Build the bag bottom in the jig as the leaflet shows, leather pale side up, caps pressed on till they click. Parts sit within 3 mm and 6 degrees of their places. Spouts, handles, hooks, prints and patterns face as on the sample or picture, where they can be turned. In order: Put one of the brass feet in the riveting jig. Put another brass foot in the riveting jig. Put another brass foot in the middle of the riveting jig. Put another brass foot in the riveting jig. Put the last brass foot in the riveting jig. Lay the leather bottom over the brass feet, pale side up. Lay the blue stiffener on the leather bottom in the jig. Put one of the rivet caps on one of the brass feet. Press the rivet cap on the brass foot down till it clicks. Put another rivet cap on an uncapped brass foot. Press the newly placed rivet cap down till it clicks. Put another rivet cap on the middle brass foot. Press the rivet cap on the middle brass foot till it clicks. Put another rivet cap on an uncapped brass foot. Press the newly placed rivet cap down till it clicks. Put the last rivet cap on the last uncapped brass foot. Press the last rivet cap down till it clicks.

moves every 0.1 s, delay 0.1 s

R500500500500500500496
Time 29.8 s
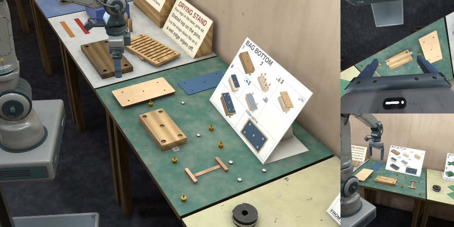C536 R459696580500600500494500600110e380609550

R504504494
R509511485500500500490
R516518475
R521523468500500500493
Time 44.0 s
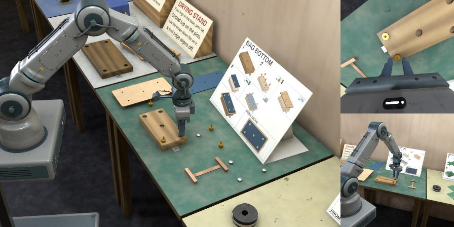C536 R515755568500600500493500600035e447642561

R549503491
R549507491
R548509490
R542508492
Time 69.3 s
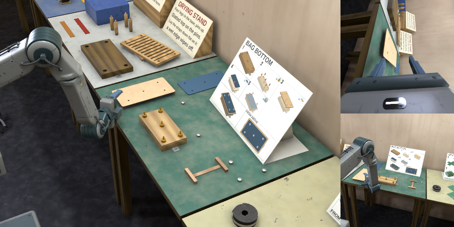C536 R453752612531514594505401513065e409659549

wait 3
R500500500
hold
hold
R500509507
R501516514
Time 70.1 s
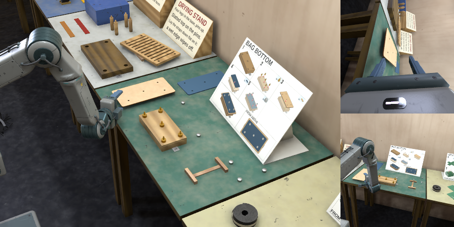C536 R454753613531514594504401513065e409661550

R502515517
R503507516
R503503514
R504501514
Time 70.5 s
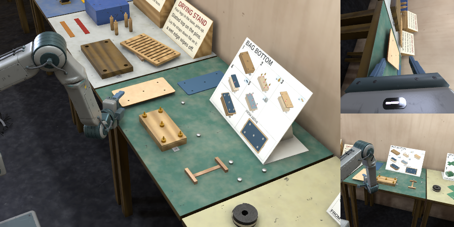C536 R455758620531514594504401513065e411665554

R504501514
R504501512
R503500508
hold
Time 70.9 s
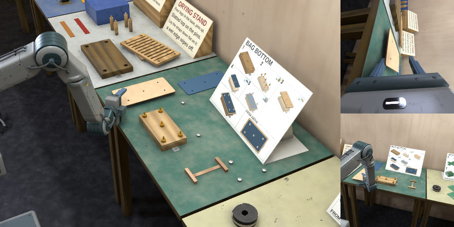C536 R456758625531514594505401513065e411666556

hold
R499500500500500500478
hold
hold
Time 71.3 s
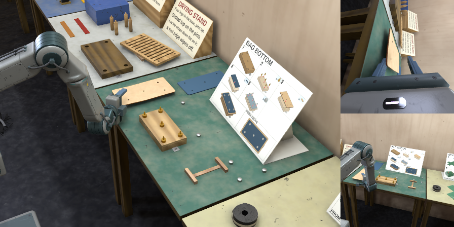C536 R456758625531514594505401513043e411666556

hold
R500500499500500500478
hold
hold
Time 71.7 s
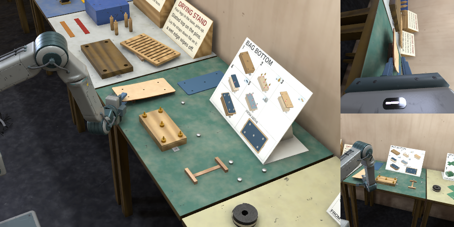C536 R456758625531514594505401513021e411666556

hold
R500499500500499500478
hold
hold
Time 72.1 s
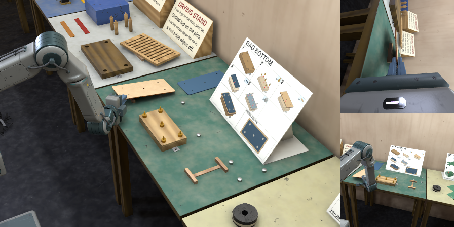C536 R456758625530514594505401514003e411666556

hold
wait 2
R500493500505500498500
R501485500510500497500
R502479499514500496500
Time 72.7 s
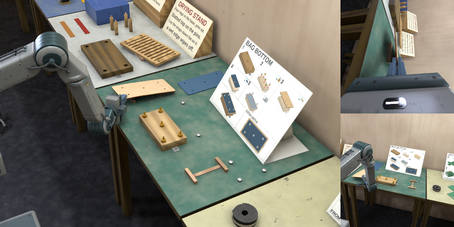C536 R456756625531509595503400509003e412667554

R503477497515502495500
R504483496510507496500
R506490494505513498500
R506494494502517498500
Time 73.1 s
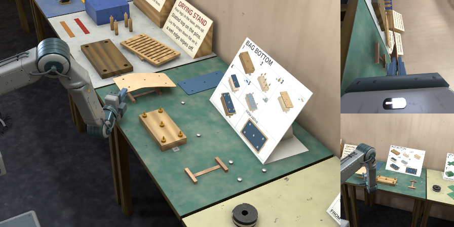C536 R458748624538492592497400493003e413669551

R507496494501518499500
R508497493500518500500e497495505
R508497492500518499500
R508498491501517499500
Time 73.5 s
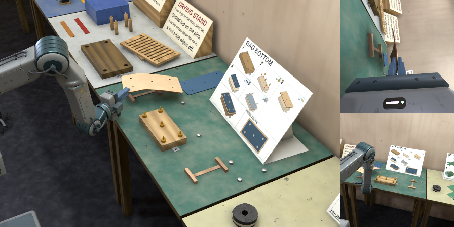C536 R461746620561491578494400493003e412667552

R508499491501517499500
R508499490500518499500
R507499490500518499500
R508499489501518499500
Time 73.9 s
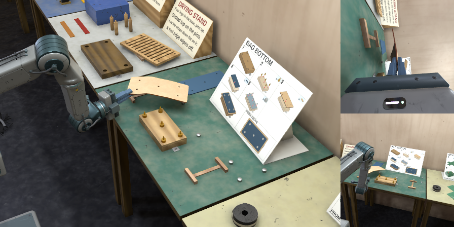C536 R465746616580490559491401495003e412668554

R508500489501518499500
R507499490501517499500
R506499491500517499500
R505500491500518499500
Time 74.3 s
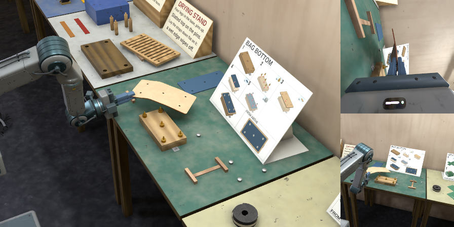C536 R468746611593489535489401496003e413671557

R505500491501518499500
R505500490501518499500
R505501489500518499500
R505501490500517500500
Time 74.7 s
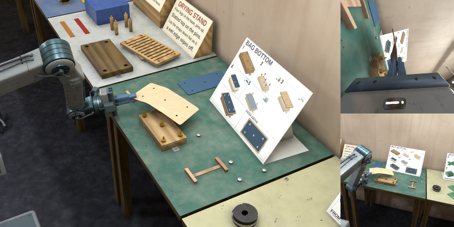C536 R470746607599488508488401499003e414676561

R504501490500517500500
R504500490500518499500
R504501490500517499500
R503501493501513499500e499508511
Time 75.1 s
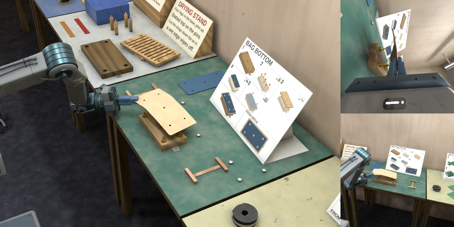C536 R472747603597488481488401502003e414681564

R501501495500508499500e498503510
R500500497500504499500e497499509
R501499498500502500500e497497507
R501499500500501500500e496496508
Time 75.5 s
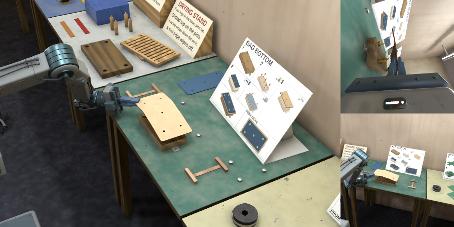C536 R473747600595487471487401503003e413681568

Re496496508
R500500500
Re497496506
hold
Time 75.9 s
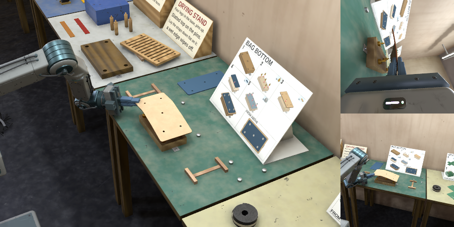C536 R473747600595488470488401503003e412680571

hold
hold
R499503498501500500500e499500503
R499507497502500500500e498500505
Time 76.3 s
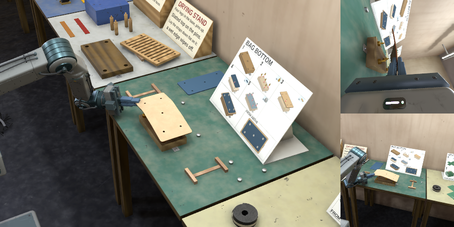C536 R473747600595488470488401503003e412679572

R500507498502500500500e498501506
R500506498502500500500e498500505
R500506499503500502500
R500506500503500503500
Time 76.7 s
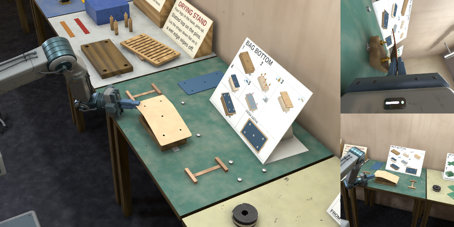C536 R473750599595489470488401500003e411680574

R500507501502500505500
R499508501502500507500
R499508501502500507500
R499507501502500507500
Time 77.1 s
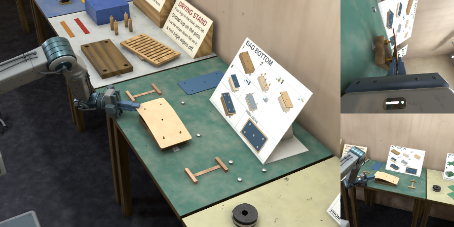C536 R472754600595499469497400495003e411679572

R499505501501500506500
R500503500501500504513
R500502500
R500501500500500501500
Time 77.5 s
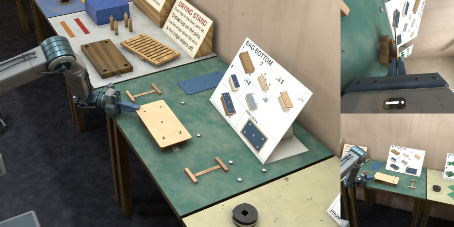C536 R472756600595506470505400493016e411678570

hold
R500499500500500500516
hold
R500503500
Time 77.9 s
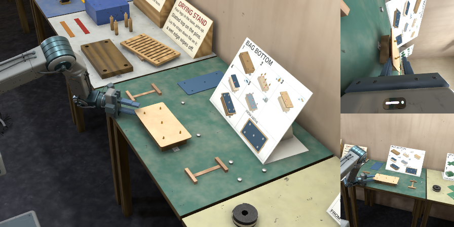C536 R472755600595507469505400493031e411677570

hold
hold
R494502502
R487502504
R482502506
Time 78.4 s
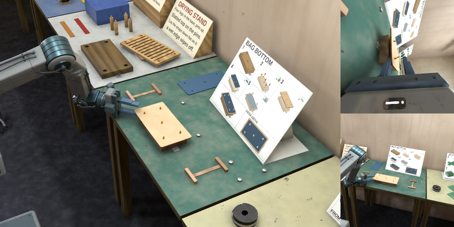C536 R471756601595507469505400494032e411677571

R483497506
R481490505
R480481505e490480508
R486470504e484468508
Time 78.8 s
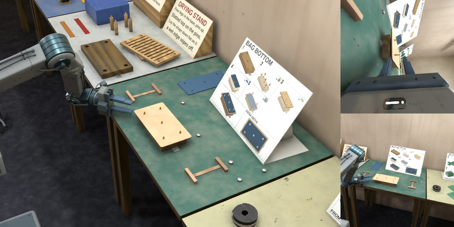C536 R462753603595507470505400493032e409673574

R494463502
R498467500
R500476499
R500488500
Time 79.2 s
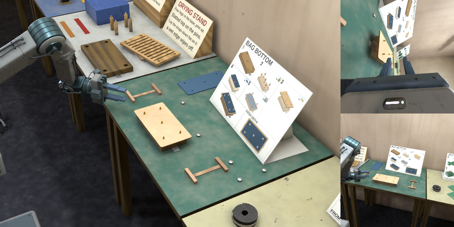C536 R460739604595507470505400493032e403660573

hold
hold
hold
hold
R501502502499499502500
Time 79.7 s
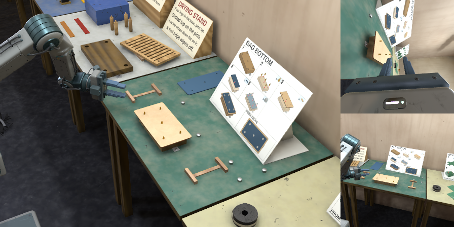C536 R460737604595507470505400493032e403660573

R503504504499498504500
R504506505499497505500e496495502
R504508507499496507500e494493504
R504510510498495509500e494493503
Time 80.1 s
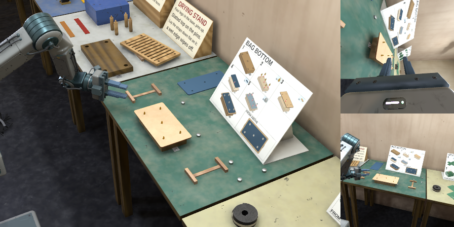C536 R461739606595512473511401495032e402659573

R504512511498494510500e494492502
R504513513498493512500e493490502
R503514515497491513500e492489503
R501514517497490514500e490488503
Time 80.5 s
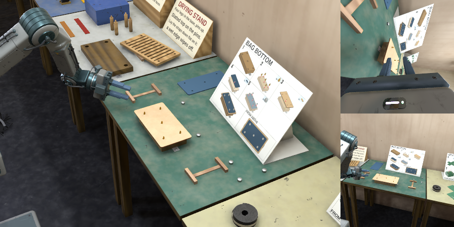C536 R463745612594529483530405501032e399654575

R499514520497489515500e489487503
R497513522498487516500e488486502
R495512523498486517500e488485501
R492510525498485517500e487485502
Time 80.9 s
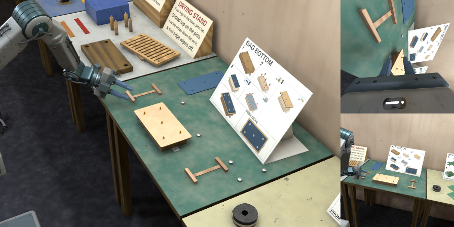C536 R462751622586550499550414512032e394648576

R488508527499483517500e486485502
R484504529500482516500e485485501
R482501530501480516500e486486500
R480500531501477515500e489488498
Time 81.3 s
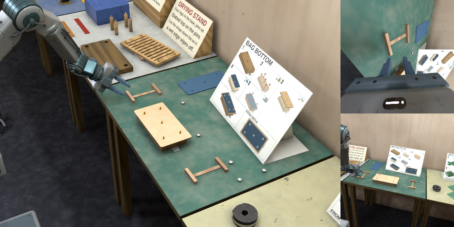C536 R456753634569569520564428529032e387642577

R477497531501474514500e491489497
R475495529501472512500e492491497
R476493526500471510500e494494498
R479493521499470508500e497497499
